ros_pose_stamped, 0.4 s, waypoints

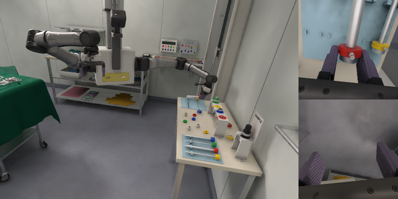R 485 -182 1184, 0 0 -100, 0 -100 0, 94. L 265 709 879, -13 -24 -96, -88 48 0, 36. Base. Camera 1377 -204 1464, -84 33 -43, 33 94 7
right_pose: {position: {x: 0.4849, y: -0.1816, z: 1.1840}, orientation: {x: -1.000, y: 0.000, z: 0.000, w: 0.000}}
right_gripper: {position: 0.0940}
left_pose: {position: {x: 0.2654, y: 0.7095, z: 0.8789}, orientation: {x: 0.508, y: -0.850, z: 0.069, w: 0.120}}
left_gripper: {position: 0.0358}
base: {forward: 0.0000, left: 0.0000, turn_left: 0.000}

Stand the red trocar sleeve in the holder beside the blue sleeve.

right_pose: {position: {x: 0.4852, y: -0.1817, z: 1.1841}, orientation: {x: -1.000, y: 0.000, z: 0.000, w: 0.000}}
left_pose: {position: {x: 0.3782, y: 0.6533, z: 0.9455}, orientation: {x: 0.512, y: -0.855, z: -0.041, w: -0.069}}
left_gripper: {position: 0.0004}
